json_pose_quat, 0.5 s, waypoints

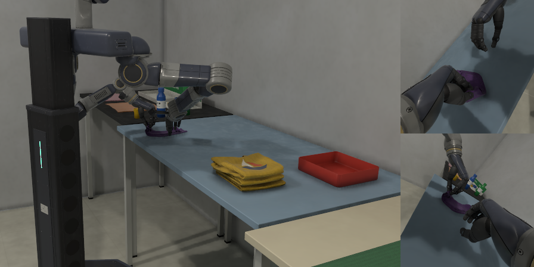R 448 -37 55, 28 32 -91, 60 67 42, 20, tips 15 30 125, 21 64 125, 4 65 125, -13 65 122, -28 67 109. L 479 123 48, 10 -13 -99, -62 77 -17, 0, tips 15 -36 125, 21 -51 126, 3 -52 126, -13 -47 121, -28 -49 110. Base. Camera -1016 -1417 564, 75 61 -25, 64 -77 2
{"right": {"position": [0.448, -0.037, 0.055], "rotation": [0.077, 0.348, 0.912, 0.203], "gripper": 0.020, "thumb": [0.015, 0.030, 0.125], "index": [0.021, 0.064, 0.125], "middle": [0.004, 0.065, 0.125], "ring": [-0.013, 0.065, 0.122], "little": [-0.028, 0.067, 0.109]}, "left": {"position": [0.479, 0.123, 0.048], "rotation": [0.025, -0.333, 0.939, -0.080], "gripper": 0.000, "thumb": [0.015, -0.036, 0.125], "index": [0.021, -0.051, 0.126], "middle": [0.003, -0.052, 0.126], "ring": [-0.013, -0.047, 0.121], "little": [-0.028, -0.049, 0.110]}, "base": [0.000, 0.000, 0.000]}

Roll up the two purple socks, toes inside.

{"right": {"middle": [0.003, 0.065, 0.125], "ring": [-0.013, 0.065, 0.121], "little": [-0.027, 0.067, 0.109]}, "left": {"position": [0.468, 0.137, 0.030], "rotation": [0.039, -0.325, 0.937, -0.119], "thumb": [0.016, -0.053, 0.120], "index": [0.020, -0.041, 0.122], "middle": [0.004, -0.048, 0.124], "ring": [-0.012, -0.047, 0.121], "little": [-0.028, -0.050, 0.110]}}
